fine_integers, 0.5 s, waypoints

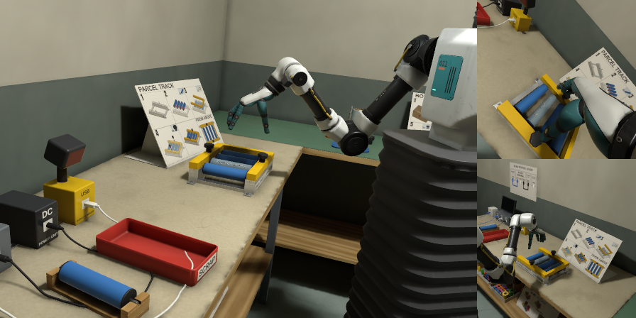R 498 -311 184, 3 2 -100, 98 -20 2, 96, tips 15 -12 123, 21 106 124, 4 106 125, -13 107 122, -28 104 102. Base. Camera 835 902 479, -24 -92 -30, -97 22 10
49756,-31111,18385,24261,19886,483,9600,1495,-1203,12307,2111,10565,12424,395,10633,12532,-1254,10668,12163,-2815,10435,10223,0,0,0

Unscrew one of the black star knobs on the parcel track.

43220,-32909,14994,23907,20445,18,9600,1492,-1200,12307,2112,10562,12425,393,10631,12533,-1256,10666,12164,-2816,10434,10224,4,-8,6
